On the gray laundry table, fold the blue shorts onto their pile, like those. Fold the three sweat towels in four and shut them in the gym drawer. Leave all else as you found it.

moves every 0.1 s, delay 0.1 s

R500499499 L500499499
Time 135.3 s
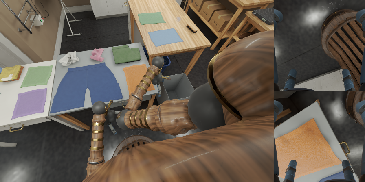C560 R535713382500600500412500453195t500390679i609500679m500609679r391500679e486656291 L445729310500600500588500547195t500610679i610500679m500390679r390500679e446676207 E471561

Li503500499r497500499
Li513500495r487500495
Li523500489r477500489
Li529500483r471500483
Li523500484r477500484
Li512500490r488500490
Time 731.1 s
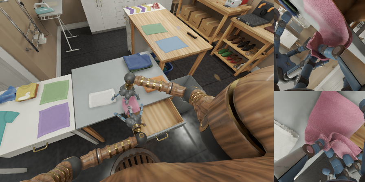C556 R476721376482598498511500401004t500504677i615500677m500528677r384500677e584644337 L484724353468530590510595471001t500508679i616500677m499486681r378500675e416672247 E480556

R503506500500499498500 L503506500
R503507500500499498500 L503506500
R503507500 L504506500
R504506500501500499500 L504506500
R505506501501500498500 L505506500
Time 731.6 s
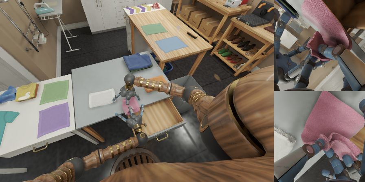C556 R477725377485599498512500401004t500504677i615500677m500528677r384500677e583644337 L486728353468530590510595471001t500508679i616500677m499486681r378500675e420673246 E480556

R505506501 L505506501
R505506501500500498500 L506506501
R506506502 L506505501
R506505502500499499500 L506504501
R506504501501499498500 L507505501
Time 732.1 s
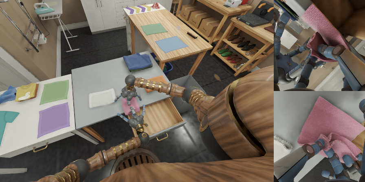C556 R481729378488599499512500401004t500504677i615500677m500528677r384500677e584644337 L489732355468530590510595471001t500508679i616500677m499486681r378500675e427675244 E480556

R506504501 L507504501
R507504502500500499500 L507504501
R507504502500500498500 L507503502
R507503501 L507503502
R506503501500499498500 L507502501e517502488
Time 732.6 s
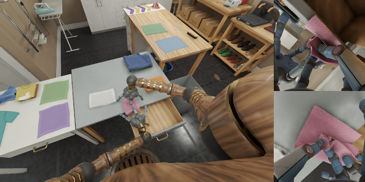C556 R485732380491600499513500401004t500504677i615500677m500528677r384500677e584644337 L493734356468531590510595471001t500508679i616500677m499486681r378500675e433676241 E480556

R506502502 L507502501
R506502502 L506502501e516501490
R506502502 L506502500
R506502501 L505502500
R506502501 L505501501e500499511
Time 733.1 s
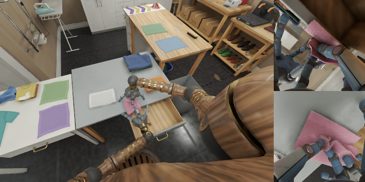C556 R488733381492600499514500401004t500504677i615500677m500528677r384500677e586643337 L497736357468531590510595471001t500508679i616500677m499486681r378500675e442677235 E480556

R505501501 L505500502e498498514
R505500501 L505500501e497498516
R505500501 L504500500e498497515
R504500500 L503499500e499497512
R502500500 L502499499
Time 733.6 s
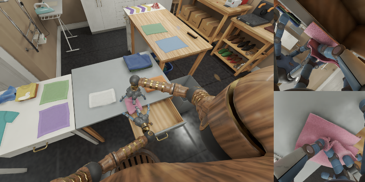C556 R491734382492600499514500401004t500504677i615500677m500528677r384500677e588643336 L500736358468530590510595471001t500508679i616500677m499486681r378500675e442676242 E480556

hold
hold
hold
R500498499 L500498499
R501497499 L501497500
R502496500501500500500 L501496500
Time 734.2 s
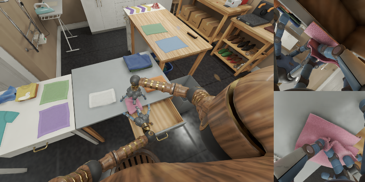C556 R492734382492600499514500401004t500504677i615500677m500528677r384500677e588643336 L501736358468530590510595471001t500508679i616500677m499486681r378500675e442676243 E480556

R502496500 L501495499
R502495500 L502495499
R502495500 L503495500
R503496501 L504496501
R503497501 L505497501
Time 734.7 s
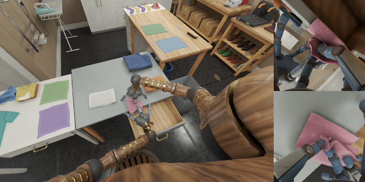C556 R493732383492600500514501401004t500504677i615500677m500528677r384500677e590642336 L502734359468530590510595471001t500508679i616500677m499486681r378500675e442675245 E480556

R504498501 L505498501
R505498501 L504498501
R505498501 L505498501
R505498501 L506498501
R505499501 L506498501
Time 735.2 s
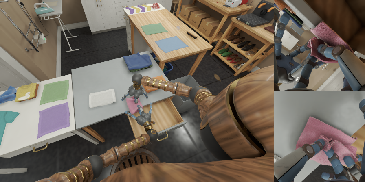C556 R496731384492600500514501401004t500504677i615500677m500528677r384500677e592641336 L505734360468530590510595471001t500508679i616500677m499486681r378500675e443674251 E480556

R505499502 L505499501
R505500502 L506500501
R505501501 L506501501
R504502500 L505502501
R503503501 L504503500
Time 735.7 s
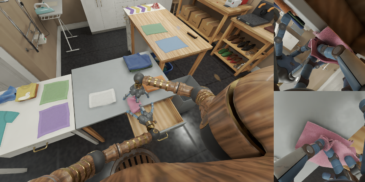C556 R499732385492600499514501401004t500504677i615500677m500528677r384500677e593641335 L508734361468530590510595471001t500508679i616500677m499486681r378500675e445673255 E480556

R502504500 L502503500
R501504499 L500504499
R499504499 L499505498
R498504499 L498504498
R497502498 L496502497
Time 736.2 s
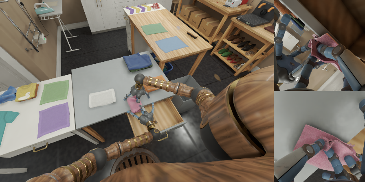C556 R500735386492600499514500401004t500504677i615500677m500528677r384500677e593642335 L509737362468530590510595471001t500508679i616500677m499486681r378500675e447672257 E480556

R496501497 L495501497
R495500497t500514491m500478488 L496500497
R496500498t500518488m500473485 L496500497
Rt500521486m500469482
R498500499t500524483m500466478
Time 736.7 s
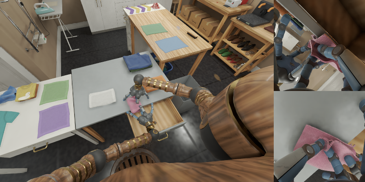C556 R498735385492600499514500401003t500505677i615500677m500528677r384500677e592642335 L508737361468530590510595471001t500508679i616500677m499486681r378500675e446673255 E480556

Rt500527480m500462475
Rt500528479m500460473
Rt500527479m500461473r500500499
R500499499t500508494i508500496m500471483r492500496
Rt500487501i520500489m500494496r480500488
R500499500t500461503i520500488m500511502r472500482
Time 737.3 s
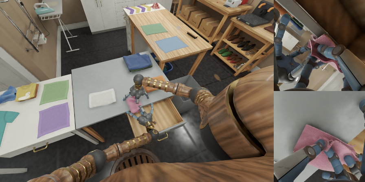C556 R498735385492600499514500401004t500504677i620500675m500527677r380500675e592642335 L508737361468530590510595471001t500508679i616500677m499486681r378500675e446672255 E480556

R501499502t500459502i516500489m500516503r478500484
R501498502t500470500i514500489m500518504r488500491
R501499501t500486499i510500493m501514503r495500496
R500499501t500495500i506500495m501511502
R500499502i502500498
